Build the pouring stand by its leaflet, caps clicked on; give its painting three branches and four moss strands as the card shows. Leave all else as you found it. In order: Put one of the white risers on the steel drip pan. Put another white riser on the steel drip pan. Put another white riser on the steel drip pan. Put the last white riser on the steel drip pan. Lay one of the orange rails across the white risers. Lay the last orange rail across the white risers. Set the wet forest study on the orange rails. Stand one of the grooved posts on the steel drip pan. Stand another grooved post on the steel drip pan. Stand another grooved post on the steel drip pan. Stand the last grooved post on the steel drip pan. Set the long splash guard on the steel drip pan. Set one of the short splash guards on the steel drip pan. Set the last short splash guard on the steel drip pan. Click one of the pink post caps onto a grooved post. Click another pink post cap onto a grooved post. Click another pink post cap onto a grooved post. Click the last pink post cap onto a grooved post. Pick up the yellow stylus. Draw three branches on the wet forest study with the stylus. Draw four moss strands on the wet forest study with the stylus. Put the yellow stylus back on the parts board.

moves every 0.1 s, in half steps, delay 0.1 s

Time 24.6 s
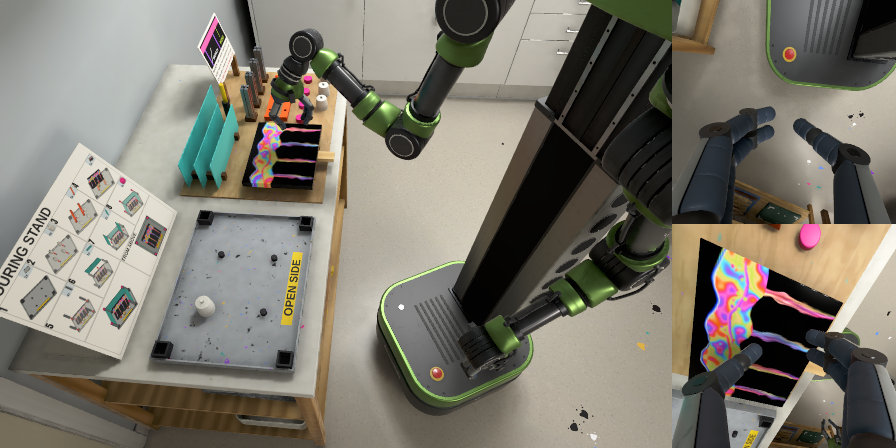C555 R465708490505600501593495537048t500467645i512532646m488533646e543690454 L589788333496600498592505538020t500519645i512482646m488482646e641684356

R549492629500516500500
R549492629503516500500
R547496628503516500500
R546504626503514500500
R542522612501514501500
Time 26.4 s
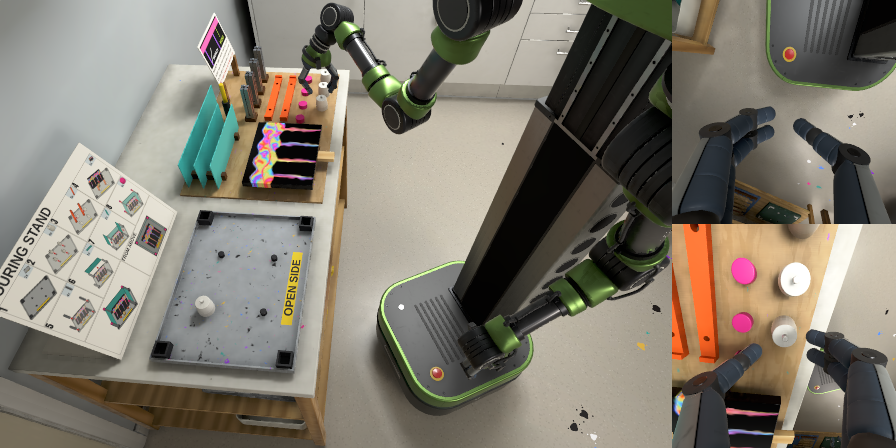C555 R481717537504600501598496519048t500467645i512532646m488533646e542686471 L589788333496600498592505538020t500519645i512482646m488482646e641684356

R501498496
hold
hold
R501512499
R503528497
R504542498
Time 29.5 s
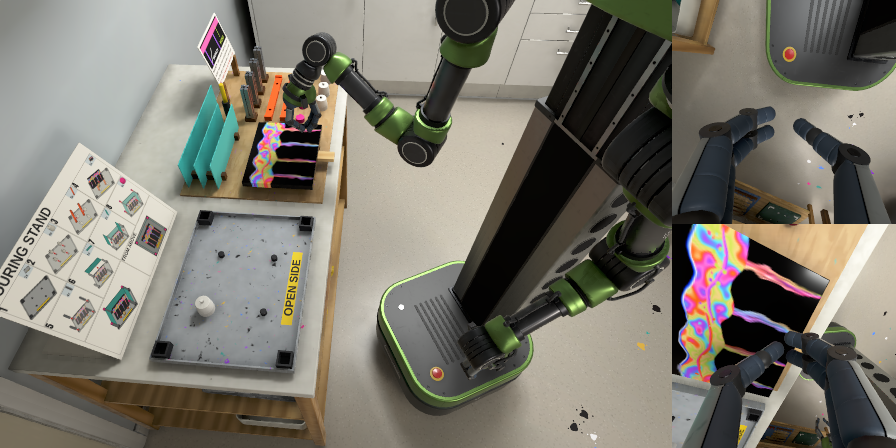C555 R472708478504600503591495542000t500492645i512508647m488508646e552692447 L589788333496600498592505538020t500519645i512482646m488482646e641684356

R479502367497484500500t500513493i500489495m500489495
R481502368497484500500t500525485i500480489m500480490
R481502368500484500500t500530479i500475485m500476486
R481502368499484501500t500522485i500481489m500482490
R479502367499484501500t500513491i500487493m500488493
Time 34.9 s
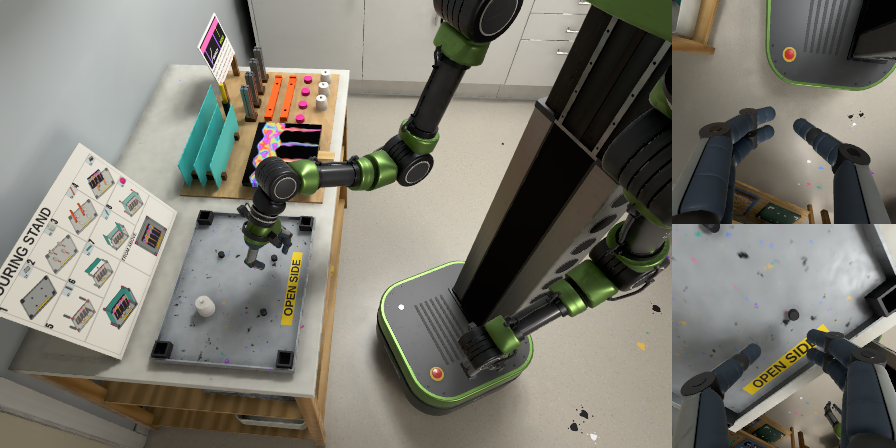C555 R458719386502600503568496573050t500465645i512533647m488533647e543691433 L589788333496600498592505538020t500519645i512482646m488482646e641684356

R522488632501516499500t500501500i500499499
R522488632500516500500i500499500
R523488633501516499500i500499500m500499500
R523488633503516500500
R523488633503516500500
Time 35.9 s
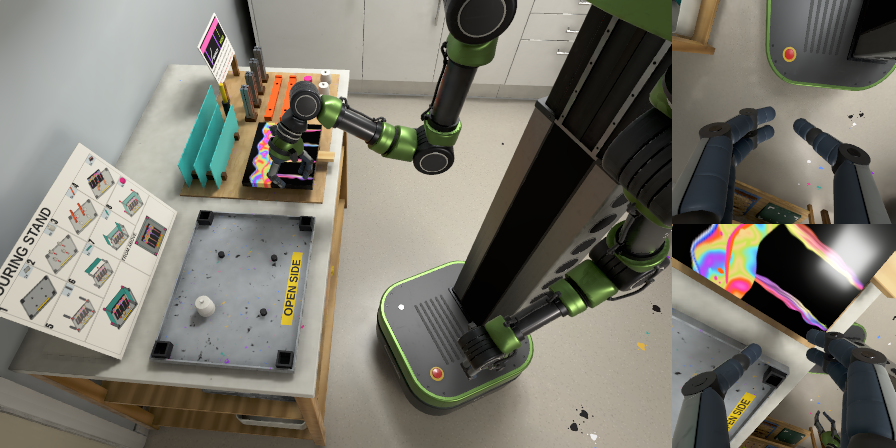C555 R466714441503600502583496555049t500466645i512533647m488532647e557693442 L589788333496600498592505538020t500519645i512482646m488482646e641684356

R522488632503516500500
R522488632503516500500
R522488635501516499500
R521488633501516499500
R521488633501516499500
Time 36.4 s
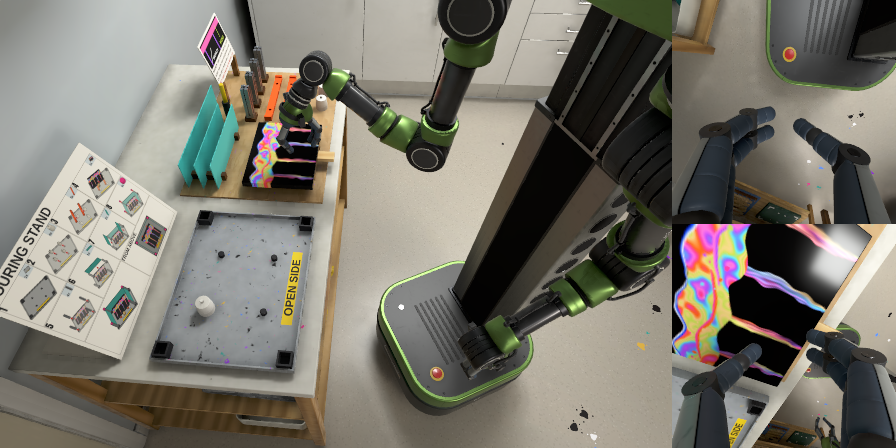C555 R471712473504600502590496544049t500466645i512532647m488532647e554693446 L589788333496600498592505538020t500519645i512482646m488482646e641684356

R522486632503516500500
R522488632501516501500
R525488632501516501500
R523490633500516500500
R523492633501516499500
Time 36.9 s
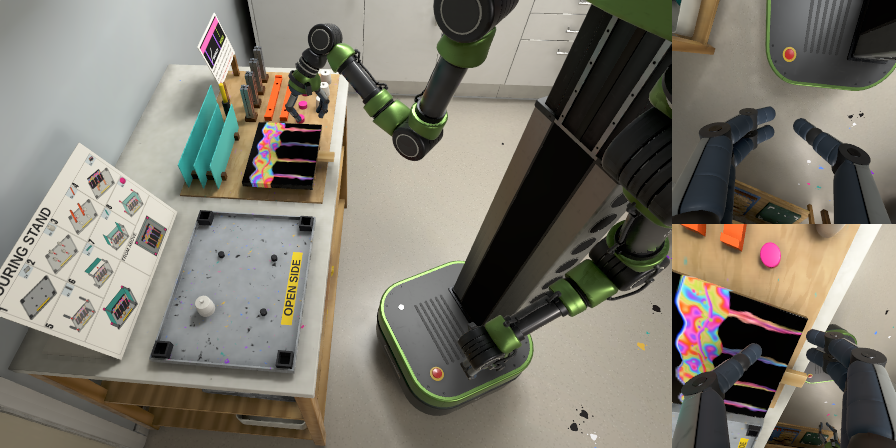C555 R475710499504600501594496534049t500466645i512532647m488532647e548691454 L589788333496600498592505538020t500519645i512482646m488482646e641684356

R522496632501516499500
R522502629503516500500
R520516616503514500500
R519526599503512500500
R514534563
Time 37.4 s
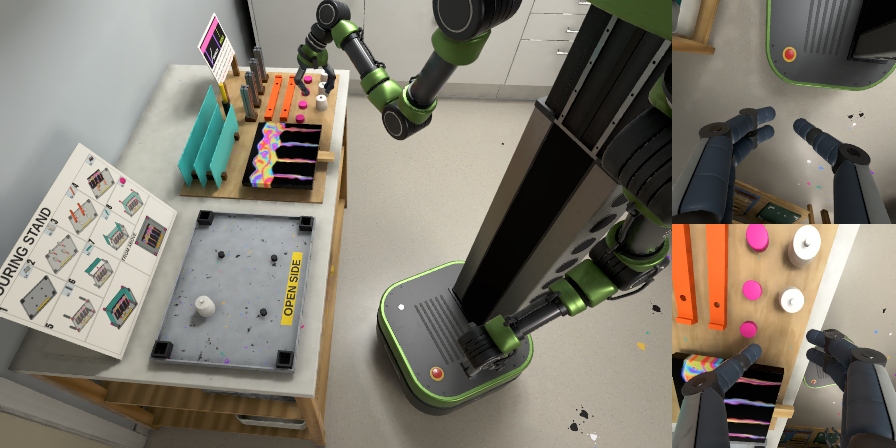C555 R480710528504600501597496522049t500466645i512532647m488532647e542687468 L589788333496600498592505538020t500519645i512482646m488482646e641684356

R507534531
R503526505
R501514499
hold
R501502499
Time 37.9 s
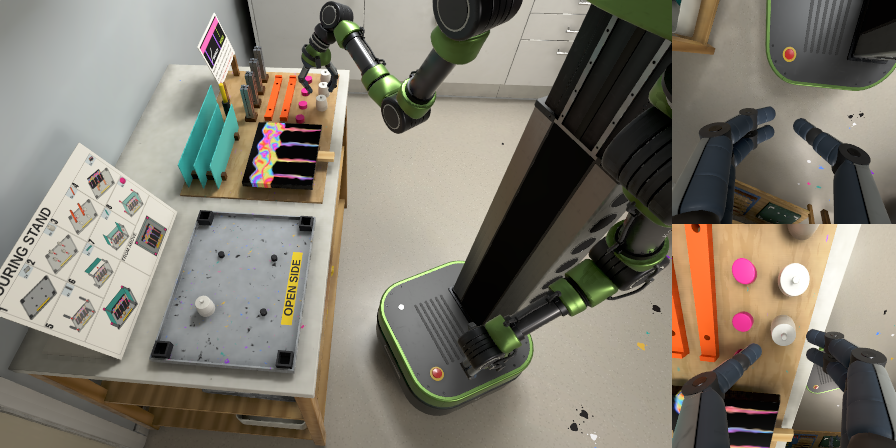C555 R481716537504600501598495519049t500466645i512532647m488532647e542686471 L589788333496600498592505538020t500519645i512482646m488482646e641684356

hold
hold
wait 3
R501498496
hold
hold
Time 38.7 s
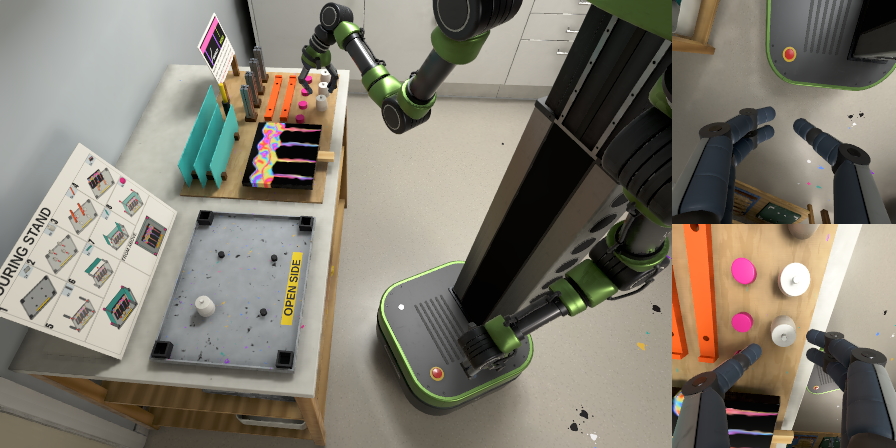C555 R481717536504600501598495519049t500466645i512532647m488532647e542686471 L589788333496600498592505538020t500519645i512482646m488482646e641684356

R500498497
hold
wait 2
R501512499
R503526500
R503542500
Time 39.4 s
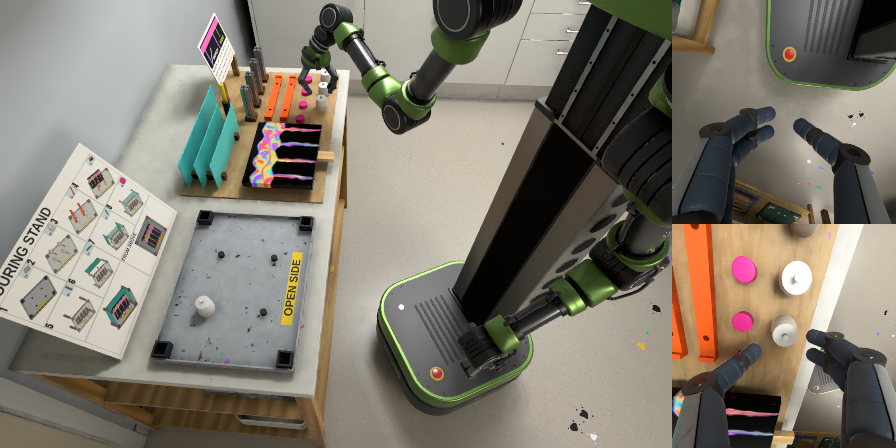C555 R481719536504600501598495519049t500466645i512532647m488532647e542686470 L589788333496600498592505538020t500519645i512482646m488482646e641684356

R503546500t500504500i500496500m500495500
R501544499t500505500i500495500m500494500
R501534499i500495500
R501520499t500505500i500495500m500494500
Rt500505500i500495500m500494500
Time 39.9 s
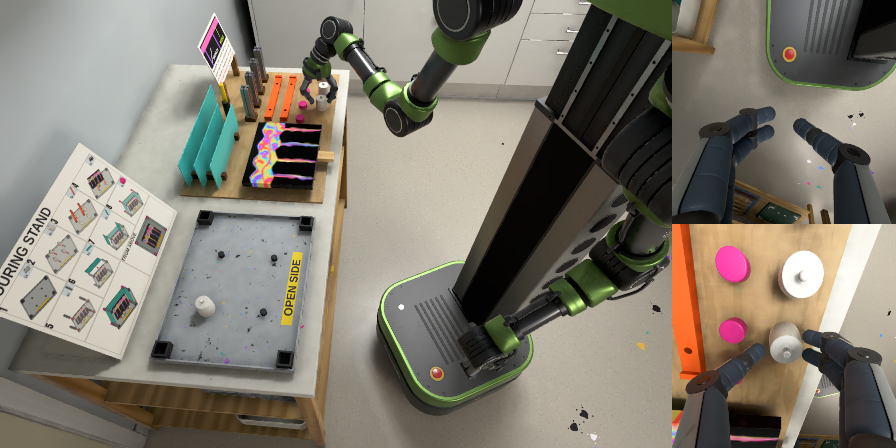C555 R481727536505600501598495519040t500471645i512528647m488527647e543687469 L589788333496600498592505538020t500519645i512482646m488482646e641684356

Rt500505500i500495500m500494500
Rt500505500i500495500m500494500
Rt500500501i500495500m500494500
R501496499t500507498i500494498m500494498
R501478496t500521492i500485495m500484494
R500456492t500533483i500477490m500476489
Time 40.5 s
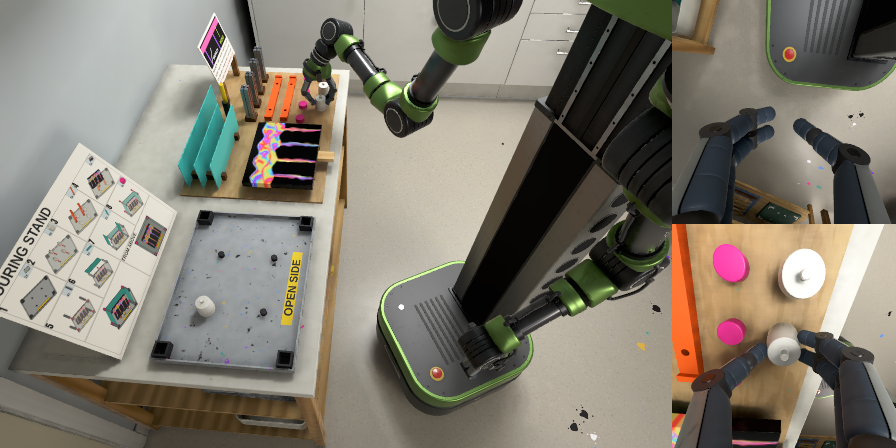C555 R481728536504600501598495519029t500475646i512522647m488520647e544687469 L589788333496600498592505538020t500519645i512482646m488482646e641684356

R496430472500498500500t500534482i500475489m500475488
R493416448500494500500t500533483i500473489m500473488
R488420417500490500500t500531485
R485432396500488500500
R482452379499486499500
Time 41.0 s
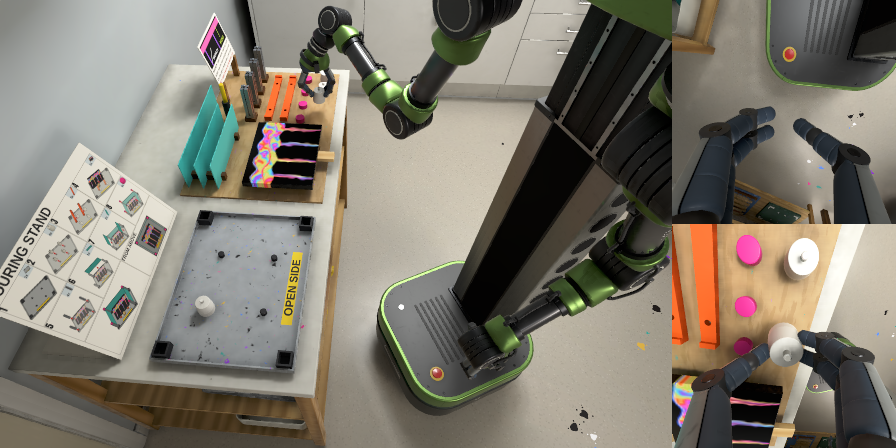C555 R480714529504600502597496522026t500478644i512523646m488521647e543688467 L589788333496600498592505538020t500519645i512482646m488482646e641684356

R481466371499484499500
R481480368497484500500
R481490365499484501500
R481496365499484501500
R481500365500484500500
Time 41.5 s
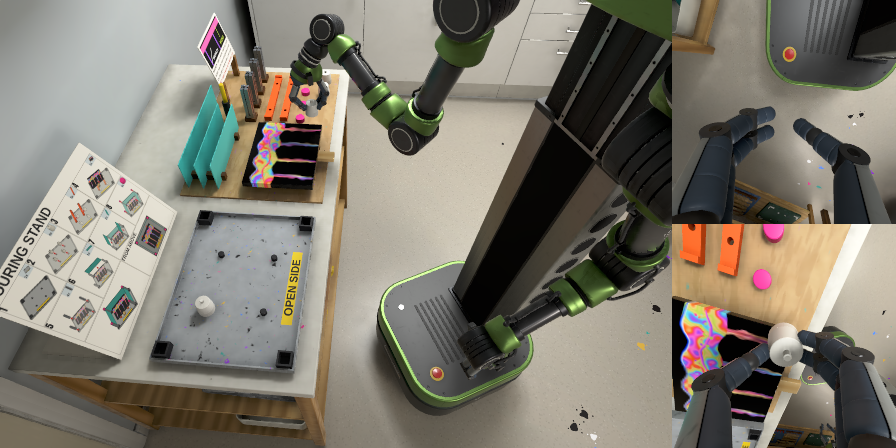C555 R475707501504600502594495533026t500478644i512523646m488521647e547691455 L589788333496600498592505538020t500519645i512482646m488482646e641684356

R481502368499484499500
R481502368499484499500
R479502367497484500500
R479502367499484501500
R479502367499484501500
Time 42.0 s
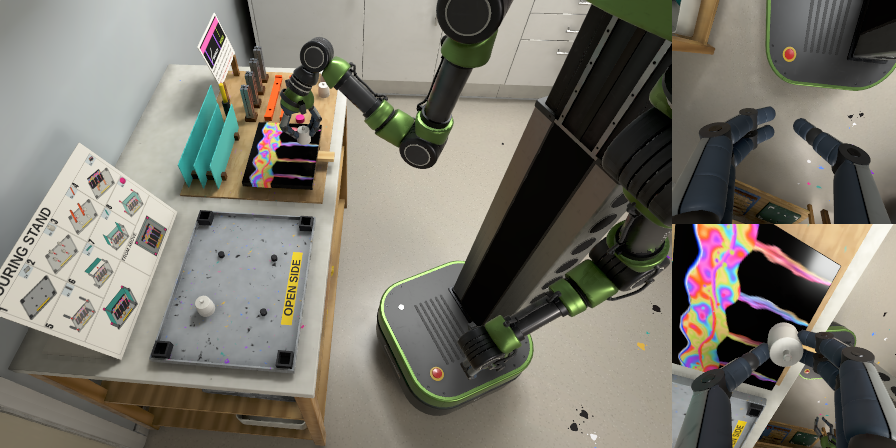C555 R470708469504600503589495545026t500478644i512523646m488521647e553693445 L589788333496600498592505538020t500519645i512482646m488482646e641684356

R482502366499484501500
R481502368497484500500
R481502368497484500500
R479502367497484500500
R479502367499484501500
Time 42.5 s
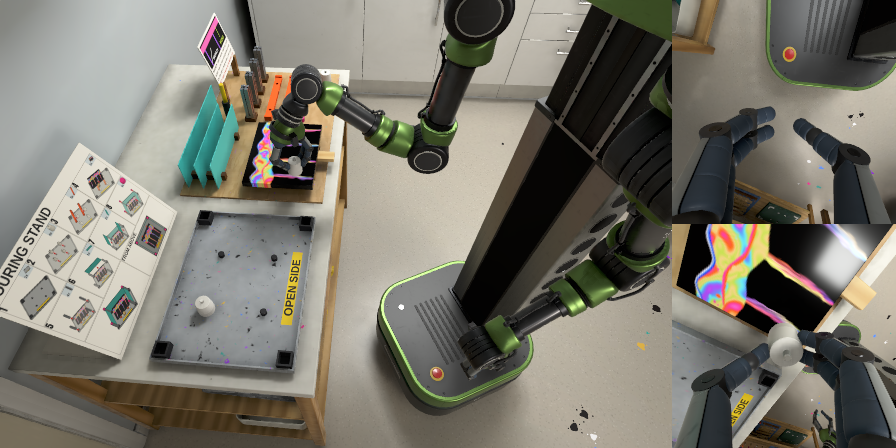C555 R466708443504600503584495555026t500478644i512523646m488521647e554693442 L589788333496600498592505538020t500519645i512482646m488482646e641684356

R479502367499484501500
R481502368500484500500
R481502368500484500500
R481500368499484501500
R479502367497484500500
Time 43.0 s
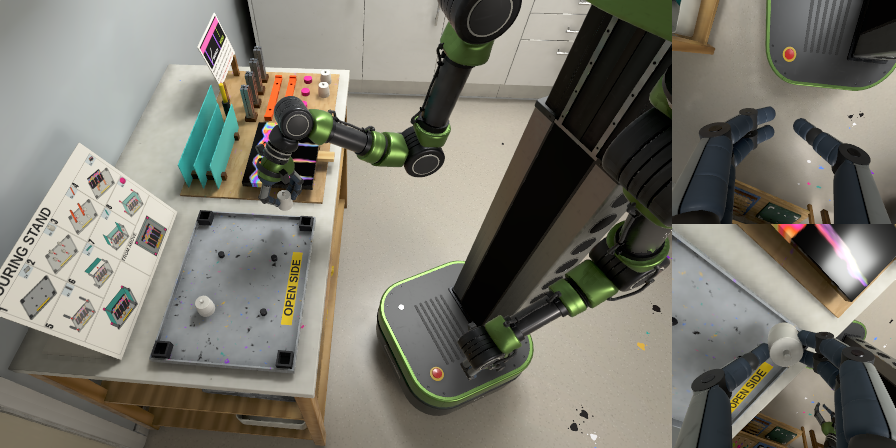C555 R462709414504600505576494564026t500478644i512523646m488521647e548692439 L589788333496600498592505538020t500519645i512482646m488482646e641684356

R481502368497484500500
R481502368497484500500
R481502368499484501500t500530486i500472488m500472487
R481504368499484501500
R480508369499484501500
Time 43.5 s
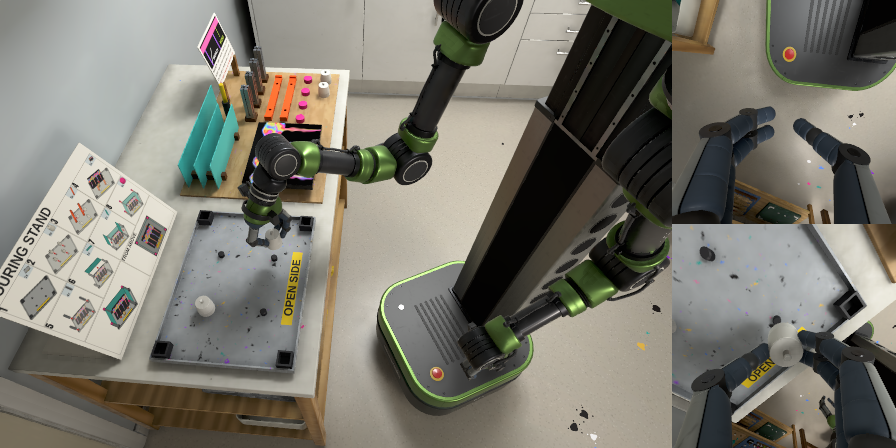C555 R457710384503600504568494573026t500478644i512522646m488521647e538689430 L589788333496600498592504538020t500519645i512482646m488482646e641684356

R481512371499484501500
R481518374497484500500
R484526389497486500500
R488532411499490501500
R493536445499494501500
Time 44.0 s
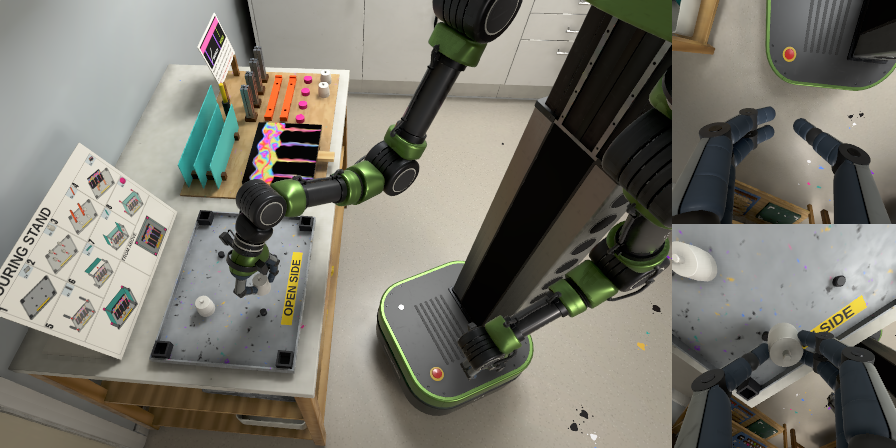C555 R453714356503600505559494581026t500478644i512522646m488520647e528683416 L589788333496600498592504538020t500519645i512482646m488482646e641684356

R496534475
R498530493
R500524500
R503516503
R501508501
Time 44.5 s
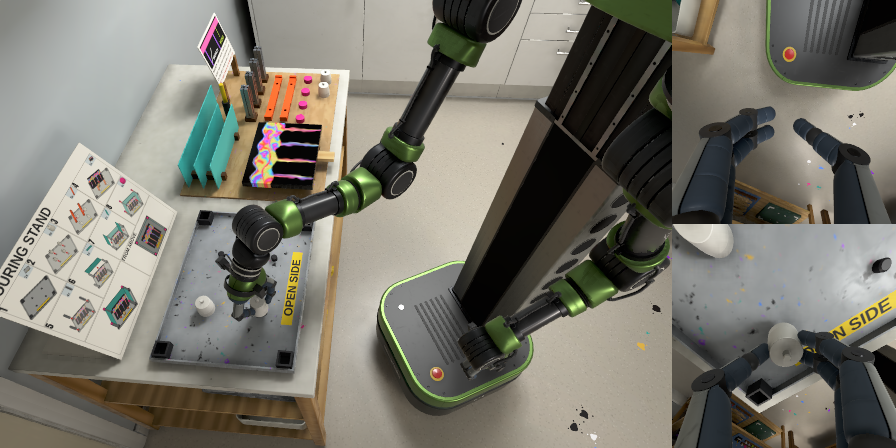C555 R452721348502600505556495582026t500478644i512522646m488520647e526681413 L589788333496600498592505538020t500519645i512482646m488482646e641684356

hold
hold
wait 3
R502498504
hold
R502500504
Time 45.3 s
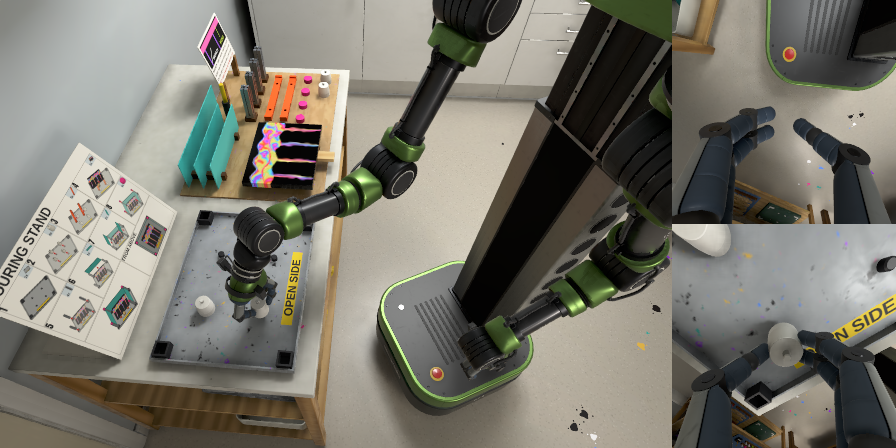C555 R452722349502600504556495582026t500478644i512522646m488520647e527682414 L589788333496600498592505538020t500519645i512482646m488482646e641684356

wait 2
R501498501
hold
R503498503501500499500
R506500502504500496500
R507504501507500495500
R506508500
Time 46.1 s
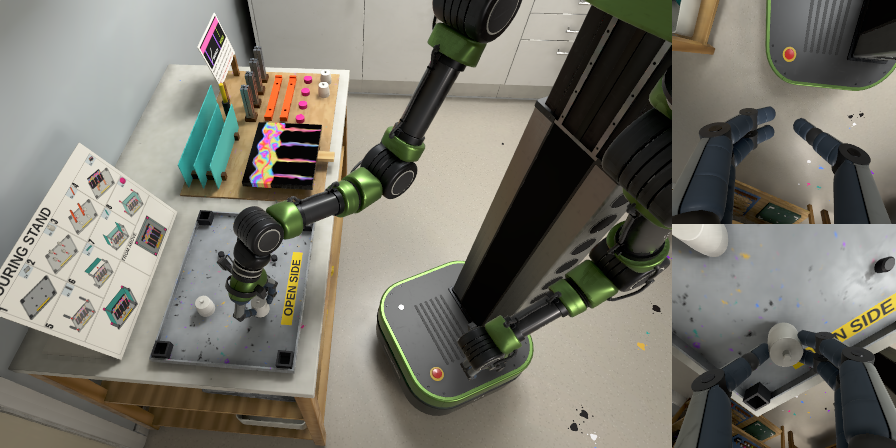C555 R452722349503600505556494582026t500478644i512522646m488520647e527682414 L589788333496600498592505538020t500519645i512482646m488482646e641684356

R504512501t500529487i500471487
R501512501
R500512503
R500512503
R501516501
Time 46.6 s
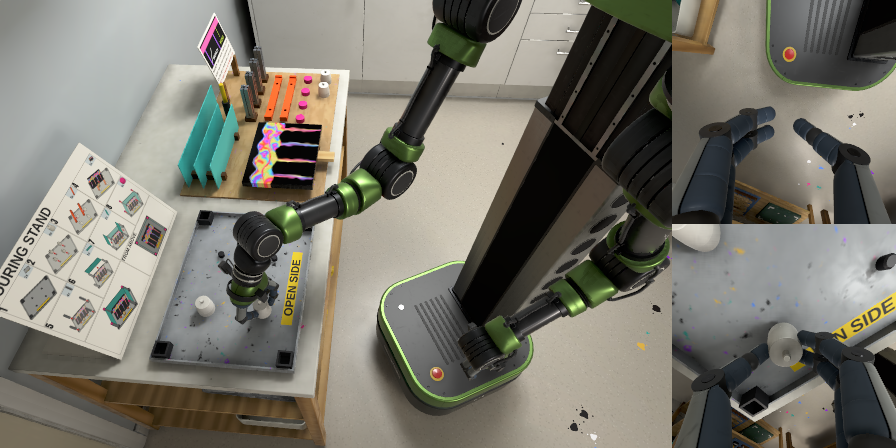C555 R453725349505600508556491582026t500478644i512522646m488520646e526681413 L589788333496600498592505538020t500519645i512482646m488482646e641684356

R501518501
R501516501
R501510501
hold
hold
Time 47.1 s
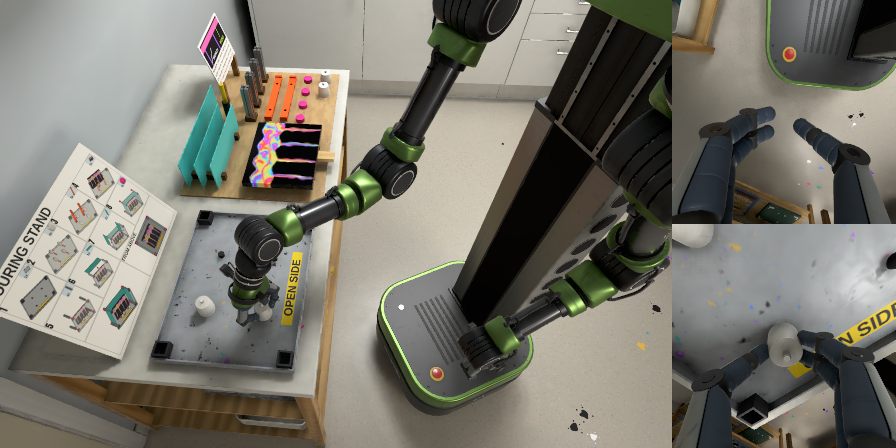C555 R452728349505600508556491582026t500478644i512522646m488520646e527681413 L589788333496600498592505538020t500519645i512482646m488482646e641684356

Rt500523491i500478491m500478491
Rt500508498i500492498m500492498
Rt500499500i500501500m500501500
Rt500498500i500502500m500502500
Rt500497500i500503500m500503500
Rt500496500i500503500m500504500
Rt500490501i500508500m500511500
Rm500509500
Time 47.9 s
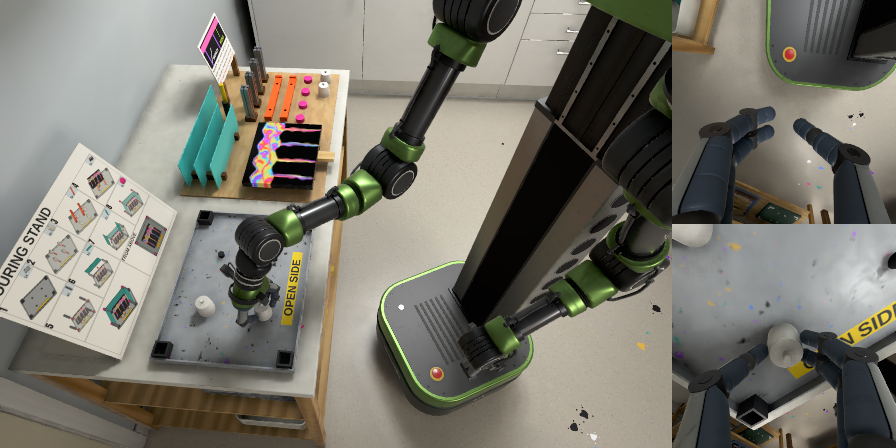C555 R452729349505600508556491582035t500473644i512526647m488525647e527682413 L589788333496600498592504538020t500519645i512482646m488482646e641684356

Rt500495501i500505500
Rm500502500
hold
R501496501
R501494501
R501476501
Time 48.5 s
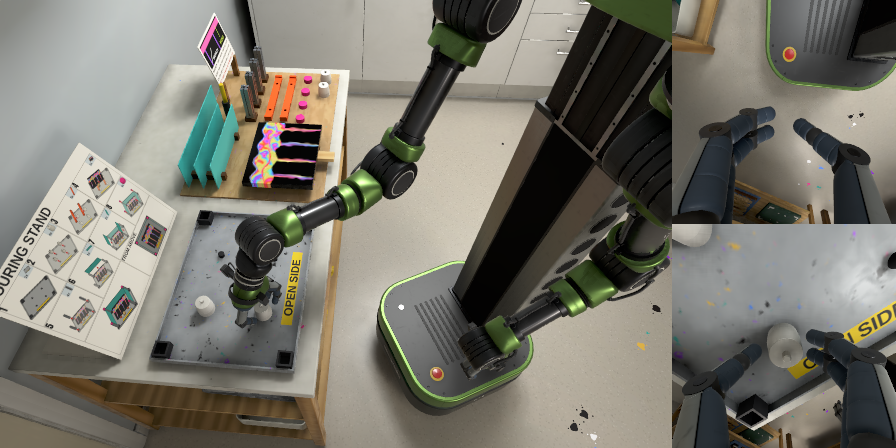C555 R453729349505600508556491582048t500467645i512532647m488533647e527682413 L589788333496600498592505538020t500519645i512482646m488482646e641684356

R502454504
R504430522
R507424549499504499500
R515436586499506499500
R518456612500508500500
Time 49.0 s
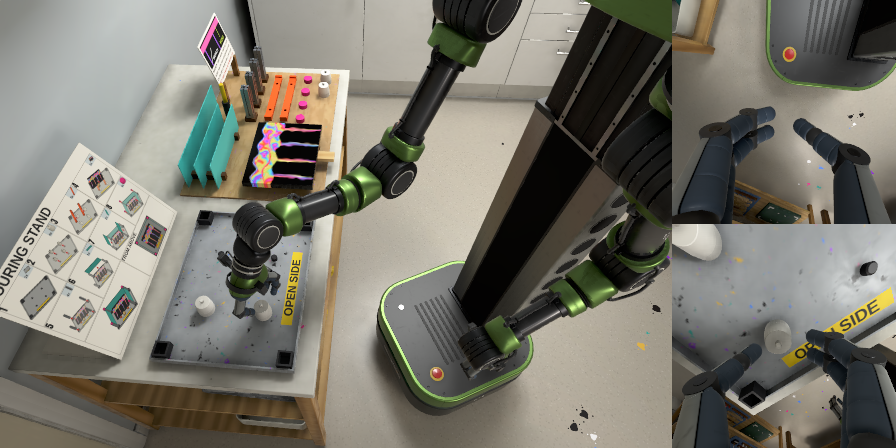C555 R453717354505600507557492582048t500467645i512532647m488533647e528683416 L589788333496600498592504538020t500519645i512482646m488482646e641684356

R523476630500510500500
R521488636500510500500
R522494638500510500500
R522496638500510500500
R522494638500510500500
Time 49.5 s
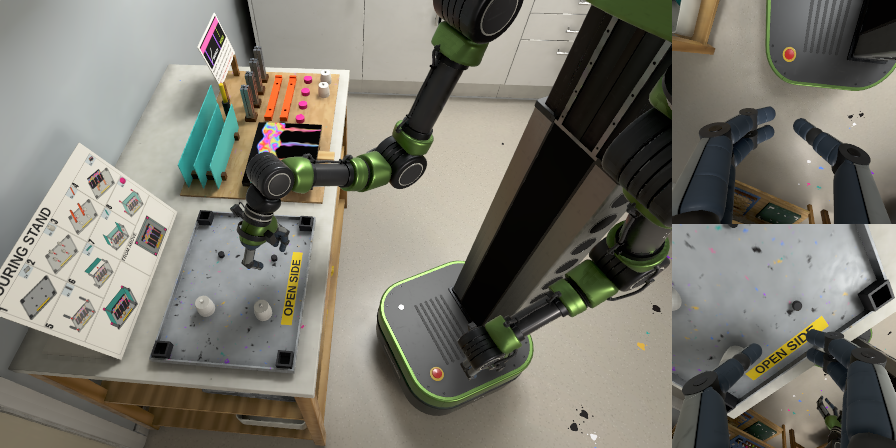C555 R457712379504600506562493578048t500467645i512532647m488533647e536688428 L589788333496600498592505538020t500519645i512482646m488482646e641684356

R522494638501510499500
R521494636501510499500
R522494635503510500500
R524494636501510501500
R524494636501510501500
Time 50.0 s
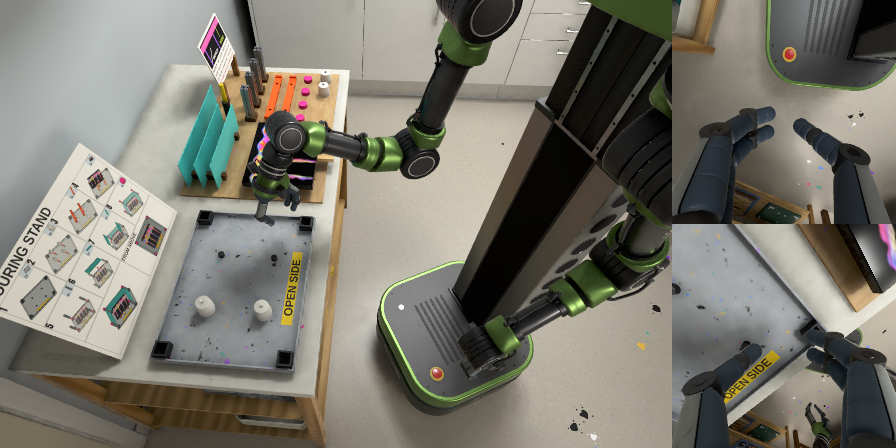C555 R461711409505600505568493573048t500467645i512532647m488533647e546692438 L589788333496600498592505538020t500519645i512482646m488482646e641684356

R524494636500510500500
R521494636500510500500
R521494636500510500500
R521494636503510500500
R522494635503510500500
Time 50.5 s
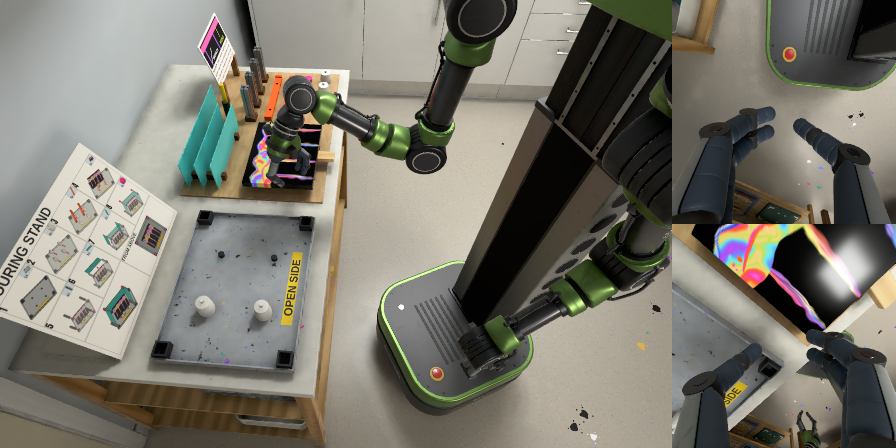C555 R466710439504600504574494567048t500467645i512532647m488533647e553693442 L589788333496600498592505538020t500519645i512482646m488482646e641684356

R522494635503510500500
R522494635500510500500
R521494636500510500500
R521494636500510500500
R522494638503510500500
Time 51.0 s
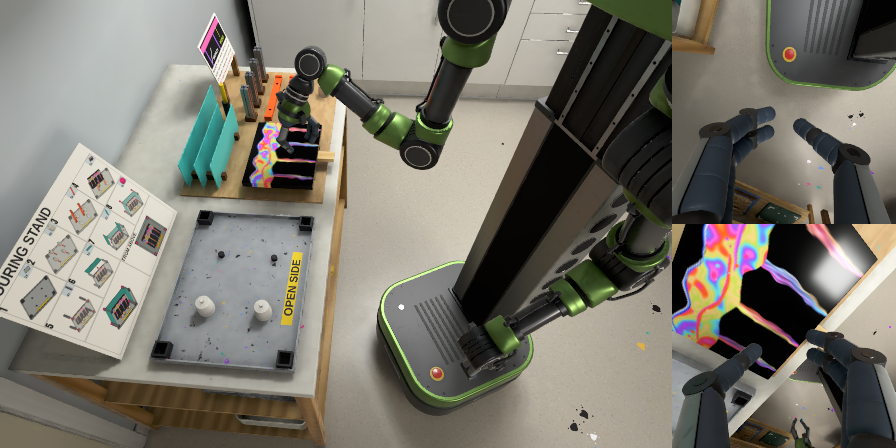C555 R471709472504600503579495561048t500467645i512532647m488533647e550692448 L589788333496600498592505538020t500519645i512482646m488482646e641684356

R524494636503510500500
R522494635503510500500
R522494635500510500500
R521494636500510500500
R521492636501510501500
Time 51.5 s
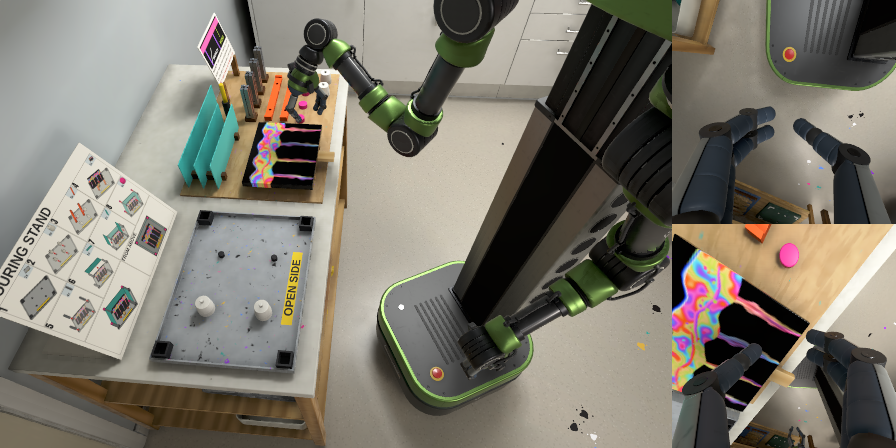C555 R475708499504600503583495555048t500467645i512532647m488533647e545690457 L589788333496600498592505538020t500519645i512482646m488482646e641684356

R522492635501510501500
R523492633501510501500
R523494633501510501500
R522496635503510500500
R522504632503510500500
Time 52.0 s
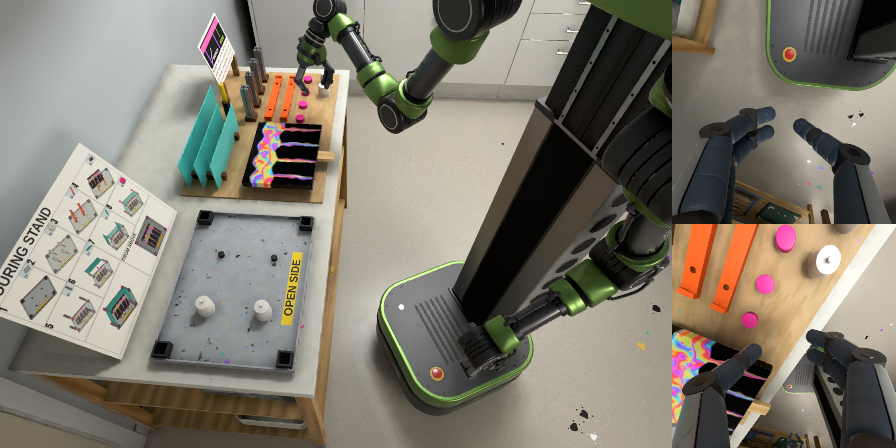C555 R479707529504600502587496549048t500467645i512532647m488533647e539685473 L589788333496600498592505538020t500519645i512482646m488482646e641684356

R520520616500508500500
R515536594501506501500
R510544557501504501500
R506540527
R503528505
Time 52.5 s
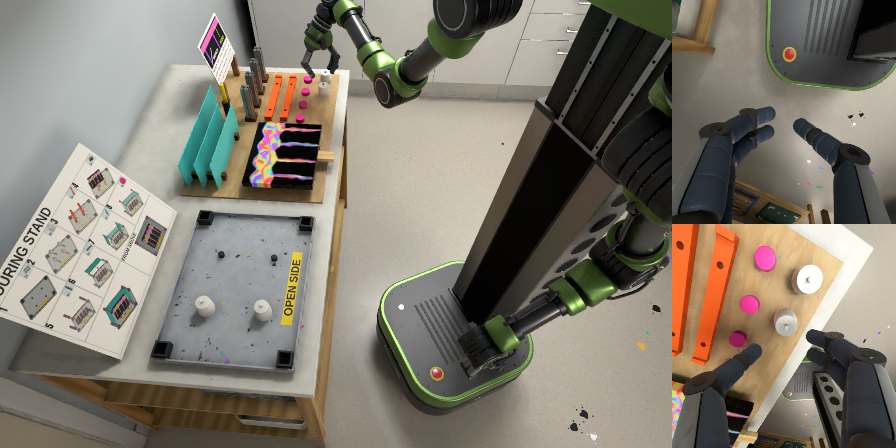C555 R482712553504600501590496544048t500467645i512532647m488533647e537678487 L589788333496600498592505538020t500519645i512482646m488482646e641684356

R501516499
hold
hold
hold
hold
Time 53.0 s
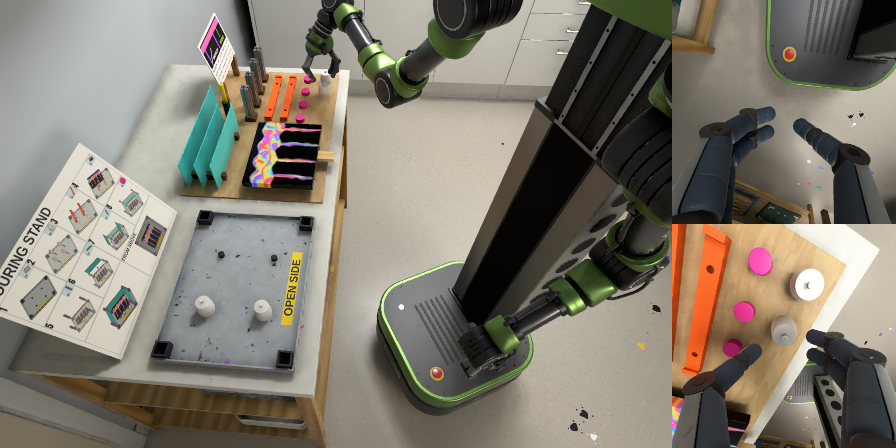C555 R483717554503600502590496544048t500467645i512532647m488533647e537678486 L589788333496600498592505538020t500519645i512482646m488482646e641684356

hold
hold
R500498497
R501498496
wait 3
R501512499
R501528499
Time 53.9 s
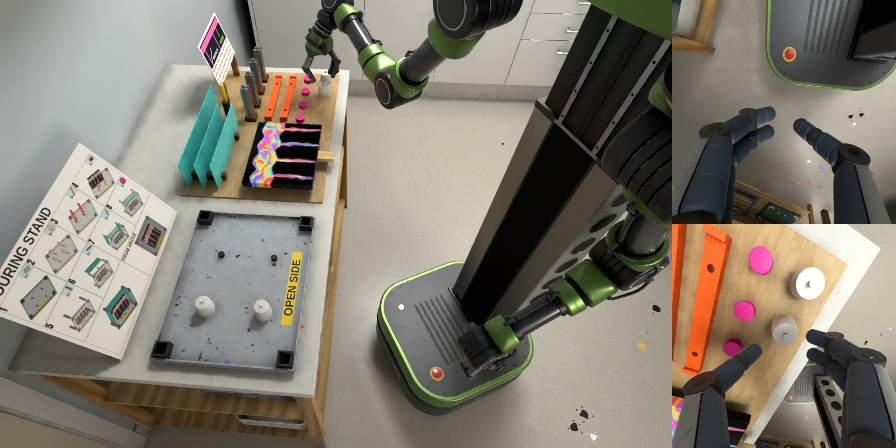C555 R483717554503600502590496544048t500467645i512532647m488533647e537678486 L589788333496600498592505538020t500519645i512482646m488482646e641684356

R501544499
R501548499t500504500i500496500m500495500
R501544499t500505500i500495500
R501534499t500505500i500495500m500494500
R501520499t500505500i500495500m500494500
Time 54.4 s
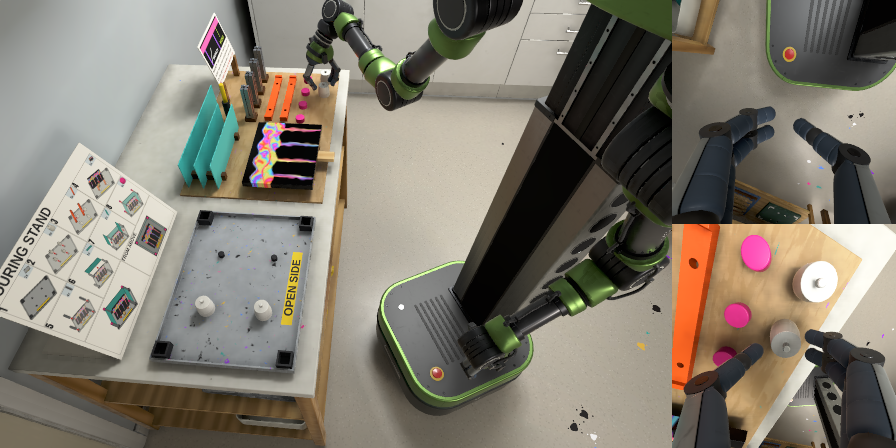C555 R483725553504600502590496544043t500469646i512530647m488530647e538679485 L589788333496600498592505538020t500519645i512482646m488482646e641684356

Rt500505500i500495500m500494500
Rt500505500i500495500m500494500
Rt500505500i500495500m500494500
Rt500501500i500499500m500494500
R501494499t500508497i500494498m500494498
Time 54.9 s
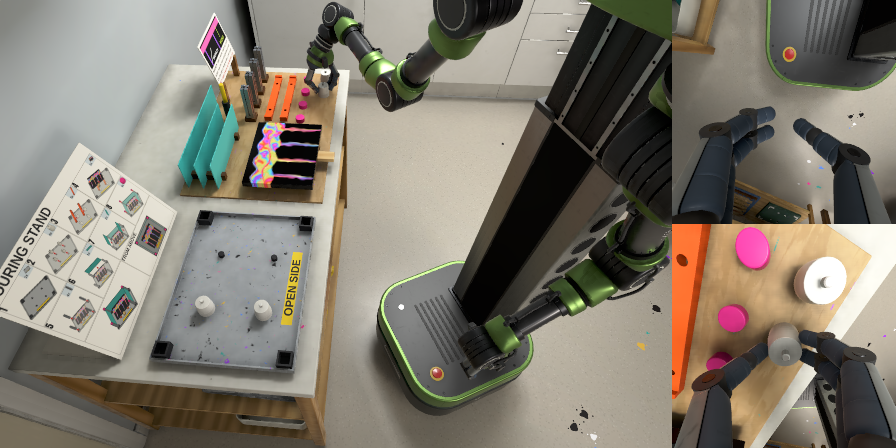C555 R483728554503600502590496544031t500475646i512524647m488522647e538679485 L589788333496600498592505538020t500519645i512482646m488482646e641684356

R500478497t500521491i500484494m500484494
R497456492t500531485i500477491m500478490
R491432474t500524490i500481494m500482493
R483416453500498500500i500480493m500481493
R473420425500496500500i500479493
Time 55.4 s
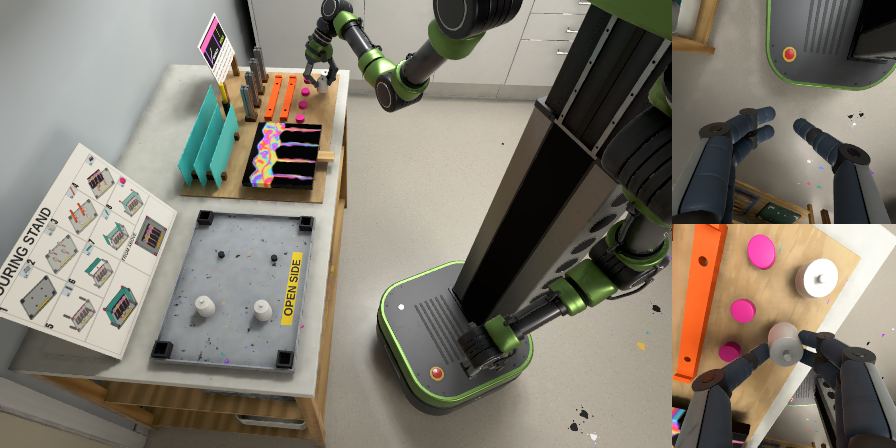C555 R482720551503600502590496544027t500478644i512523646m488521647e538679484 L589788333496600498592505538020t500519645i512482646m488482646e641684356

R463432403499496499500t500526489i500477492m500478491
R458452385499494499500t500529486i500474490m500475489
R455468379t500531485i500472489m500473489
R455480377500494500500
R453488375500494500500
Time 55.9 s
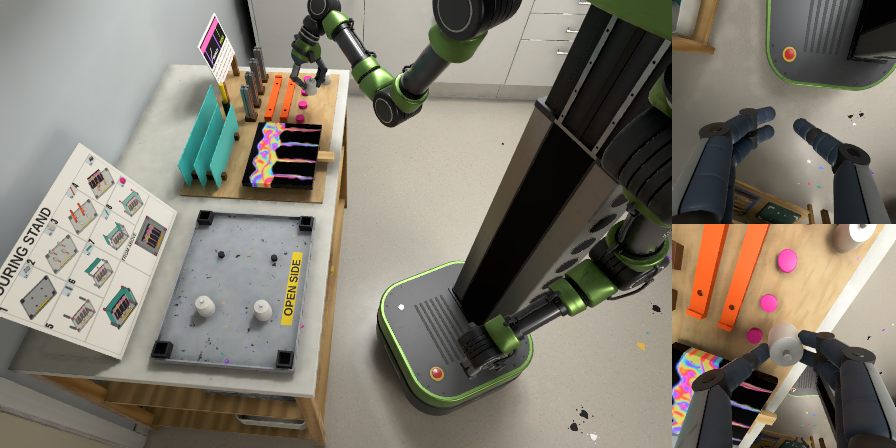C555 R473708529504600503588496547026t500478644i512523646m488521647e537683475 L589788333496600498592505538020t500519645i512482646m488482646e641684356

R454496374500494500500m500474488
R454500374499494499500
R453502375497494500500
R453500375499494501500
R453502375499494501500
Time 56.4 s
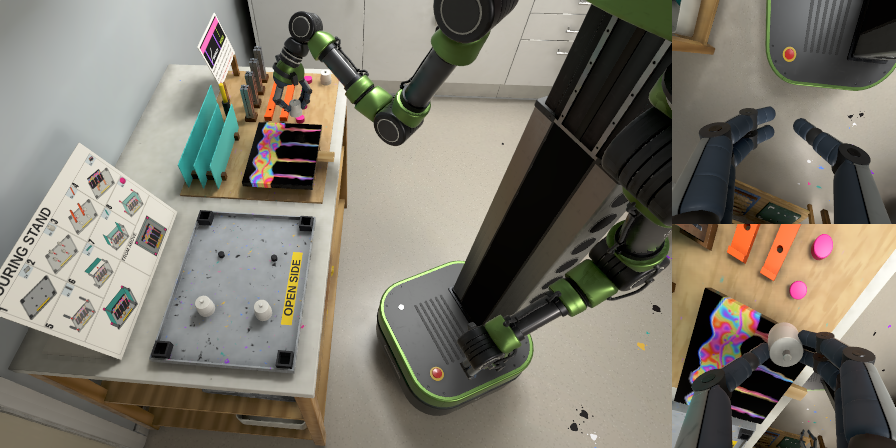C555 R462707502504600503586495551026t500478644i512523646m488521646e537687462 L589788333496600498592505538020t500519645i512482646m488482646e641684356

R453502375500494500500
R454502374
R454502374500494500500
R453500375499494501500
R455502377499494501500
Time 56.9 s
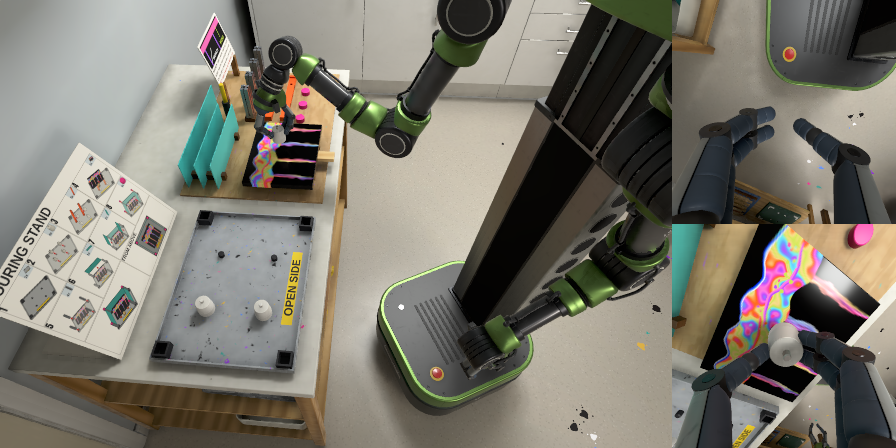C555 R452708474504600504584494554026t500478644i512523646m488521646e536689453 L589788333496600498592505538020t500519645i512482646m488482646e641684356

R455502377499494501500
R455502377499494501500
R453500375499494501500
R453500375499494501500
R454500374
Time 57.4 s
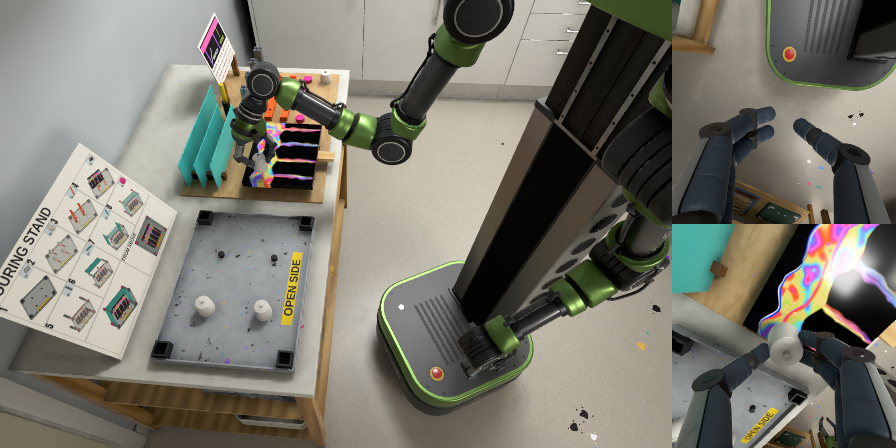C555 R440709444504600503581495558026t500478644i512523646m488521646e531688445 L589788333496600498592504538020t500519645i512482646m488482646e641684356

R454502374500494500500
R455502377500494500500
R455502377499494501500
R455504377499494501500
R455508377499494501500
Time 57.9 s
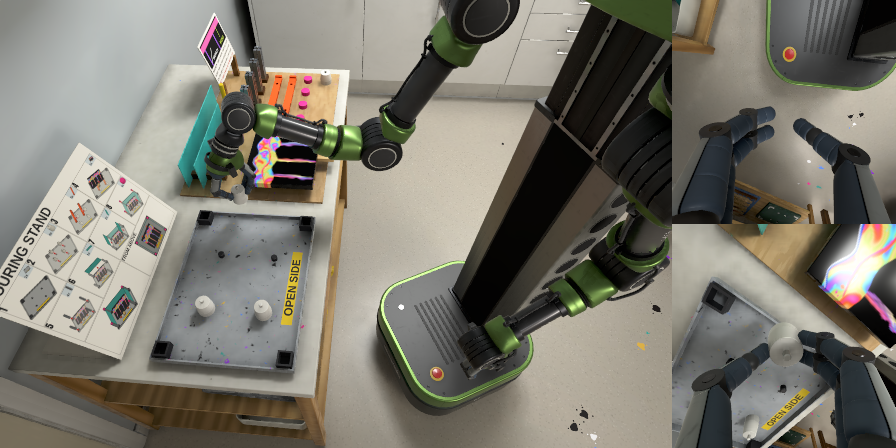C555 R431710419504600504579494562026t500478644i512523646m488521646e523685438 L589788333496600498592504538020t500519645i512482646m488482646e641684356

R455512377499494501500
R456518381
R461526396499496501500
R470532417499496501500
R481536449
